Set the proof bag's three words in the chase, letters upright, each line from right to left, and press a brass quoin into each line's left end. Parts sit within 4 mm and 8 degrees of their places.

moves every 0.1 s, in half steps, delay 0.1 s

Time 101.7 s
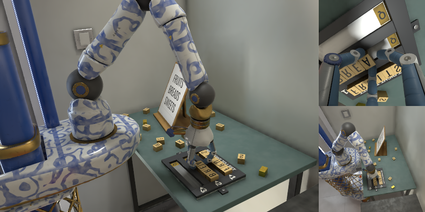C521 R526620429493599515555492583030t500476647i516509644m478514647e496487441

Rt500497500i503502500m497500500
Rt500496500i503502500m497501500
Rt500493500i505503501m495502500
Rt500493500i506503502m495502500
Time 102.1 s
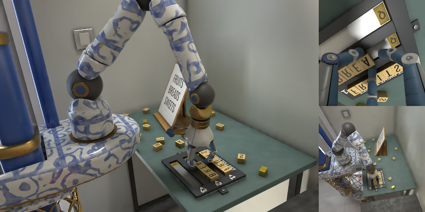C521 R526620429493599515555491583037t500473646i520512644m475515647e496487441

Rt500494500i505503502m495502500
Ri504502501m496501500
R500498500
R500492500t500499500i499500500m500499500
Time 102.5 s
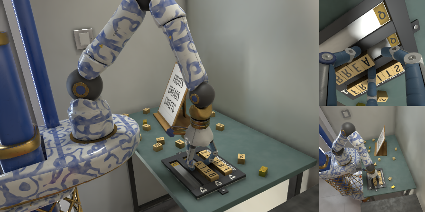C521 R526620429493599515555491583047t500468646i525514646m472516646e496487441

R502484504500502500500t500504499i495497498m506497498
R504476508500504500500t500505499
R513472521498512502500i496498499
R526472541496522502500t500498501i503502502m498501502
